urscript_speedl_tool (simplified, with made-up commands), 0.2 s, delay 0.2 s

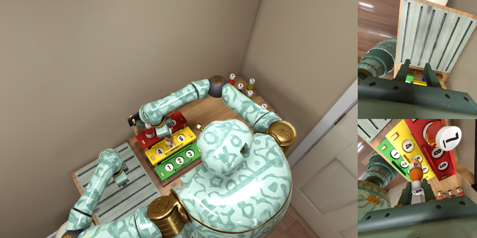R -58 1140 578, 28 96 7, -24 0 97, 27. L -259 1184 377, 1 100 -1, -56 1 83, 39. Base. Camera 2168, -1 87 49, 100 1 0

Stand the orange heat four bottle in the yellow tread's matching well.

right: speedl(in_tool([0.073, -0.013, 0.001, 0.00, 0.00, 0.00]), a=5)
right: rq_move(253)
left: speedl(in_tool([0.000, 0.000, 0.000, 0.00, 0.00, 0.00]), a=5)
left: rq_move(166)
set_base([0.000, 0.000, 0.00])
